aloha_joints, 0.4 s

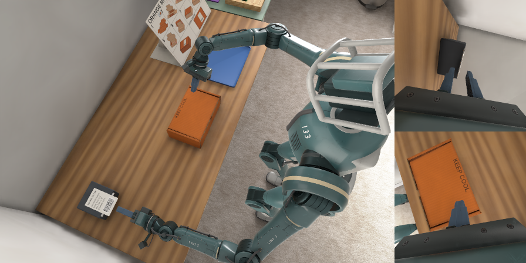R joints 76 32 -71 72 93 -76 -43, 583 -115 132, 9 45 -89, 98 -19 0, 0. L joints 23 46 -21 67 -14 3 153, 655 474 79, 99 0 -10, 10 0 99, 28. Torso joints 374. Base. Camera 266 474 1171, 20 -35 -91, -93 -37 -6
[0.401, 0.799, -0.367, 1.175, -0.236, 0.056, 2.664, 0.25, 1.318, 0.556, -1.241, 1.263, 1.628, -1.325, -0.749, 0.00, 0.374, 0.000, 0.000, 0.000]

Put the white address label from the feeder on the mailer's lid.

[0.582, 0.731, -0.472, 0.969, -0.237, 0.118, 2.649, 0.25, 1.318, 0.556, -1.241, 1.264, 1.628, -1.325, -0.749, 0.00, 0.374, 0.000, 0.000, 0.000]
